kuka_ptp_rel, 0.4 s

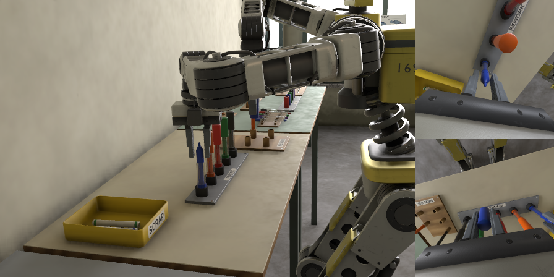R joints 111 19 -101 122 -75 77 -79, 294 -21 182, 0 -1 -100, 3 100 -1, 23. L joints 83 46 -87 114 -95 90 -14, 395 162 117, 0 0 -100, -99 -13 0, 27. Torso joints 380. Base. Camera 73 1201 464, 27 -92 -28, -96 -26 -5

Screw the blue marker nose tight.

R: PTP_REL {A1 -0.03, A2 -0.01, A3 -0.03, A4 0.01, A5 -0.05, A6 -0.03, A7 0.02}
R: GRIP(0.0)
L: PTP_REL {A1 -0.63, A2 0.04, A3 0.70, A4 0.04, A5 -0.35, A6 0.28, A7 50.62}
